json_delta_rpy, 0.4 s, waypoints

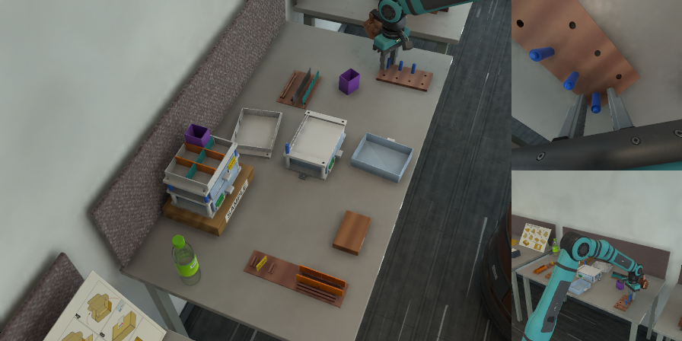R 817 44 666, 0 -1 -100, 16 99 -1, 30. Camera 94 1246 1860, 48 -39 -78, -70 -71 -8

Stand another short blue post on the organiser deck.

{"arm": {"position": {"x": -0.8, "y": 0.3, "z": -1.0}, "rotation": {"roll": 0.0, "pitch": -0.1, "yaw": 0.0}, "grip": 0.00}}
